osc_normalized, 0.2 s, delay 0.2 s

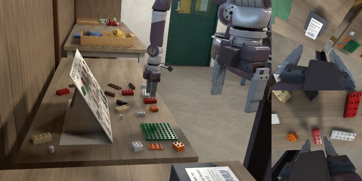R 341 -345 57, 1 0 -100, 22 -98 0, 47. L 279 362 322, 0 0 -100, 35 -94 0, 94. Base. Camera 560 877 525, -11 -93 -35, -99 9 7

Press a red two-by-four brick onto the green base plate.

[0.004, 0.000, -0.005, 0.000, 0.000, 0.000, 0.00, 0.003, 0.001, -0.001, 0.000, 0.000, 0.000, -1.00, 0.000, 0.000, 0.000]
